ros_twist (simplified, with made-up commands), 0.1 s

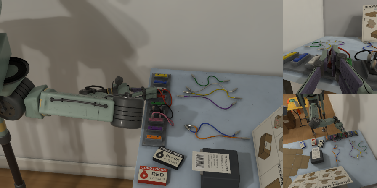R 688 197 45, 100 5 2, 5 -100 -1, 7. Base. Camera 524 -974 1015, 8 76 -64, 99 -10 0

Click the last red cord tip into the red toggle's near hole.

twist: {linear: {x: 0.000, y: 0.000, z: 0.000}, angular: {x: 0.00, y: 0.00, z: 0.00}}
gripper: {position: 0.020}
cmd_vel: {linear: {x: 0.000, y: 0.000}, angular: {z: 0.00}}
